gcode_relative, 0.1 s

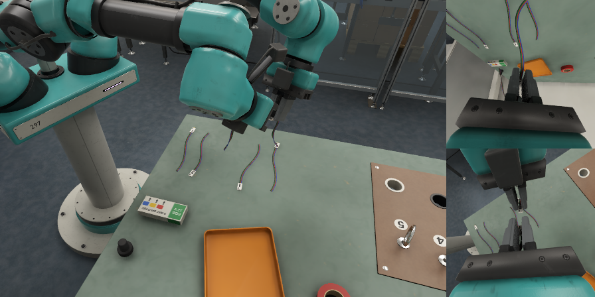R 821 65 1025, -2 71 -70, 100 1 -1, 9. L 821 133 987, 1 -50 -87, 100 1 0, 9. Camera 1084 -345 1400, -47 54 -70, 76 65 -1

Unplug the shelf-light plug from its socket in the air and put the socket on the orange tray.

T1 G91 G1 X0.0 Y0.0 Z0.0 A0.0 B0.0 C0.0 S0.0
T2 G91 G1 X0.0 Y0.0 Z0.0 A0.0 B0.0 C0.0 S0.4
